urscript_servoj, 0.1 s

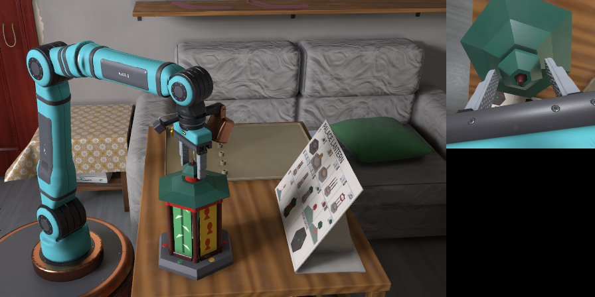R joints 25 4 85 0 91 -72, 634 -267 278, 0 1 -100, -73 69 1, 70. Base. Camera 944 -1379 931, -18 87 -46, 98 21 0
servoj([0.4385, 0.0629, 1.4922, 0.0069, 1.5881, -1.2531])
rq_move(93)
set_base([0.000, 0.000, 0.0000])

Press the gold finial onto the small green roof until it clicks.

servoj([0.4383, 0.0667, 1.4445, 0.0069, 1.6316, -1.2527])
